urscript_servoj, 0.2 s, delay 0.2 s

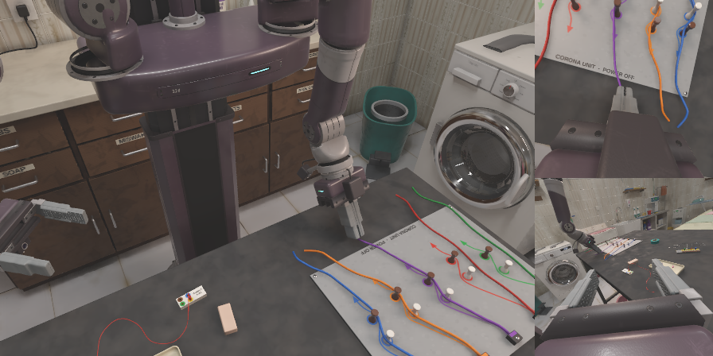R joints 81 51 91 13 -131 -102 -160, 253 -349 994, 62 78 -7, 78 -62 -2, 94. L joints -13 36 68 86 15 -43 5, 399 148 887, 54 6 -84, 11 -99 0, 3. Torso joints 867. Base. Camera 762 -257 1475, -66 37 -66, 49 87 0
servoj([1.4063, 0.8904, 1.5896, 0.2341, -2.2870, -1.7864, -2.8006]) # right
rq_move(0) # right
servoj([-0.2333, 0.6223, 1.1931, 1.5081, 0.2677, -0.7490, 0.0949]) # left
rq_move(248) # left
set_torso([0.867])
set_base([0.000, 0.000, 0.0000])

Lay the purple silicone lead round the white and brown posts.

servoj([1.4065, 0.8921, 1.5882, 0.2338, -2.2871, -1.7876, -2.8006]) # right
servoj([-0.2662, 0.6622, 1.1864, 1.4705, 0.3004, -0.7456, 0.1131]) # left
rq_move(196) # left
set_base([0.000, 0.000, 0.0001])
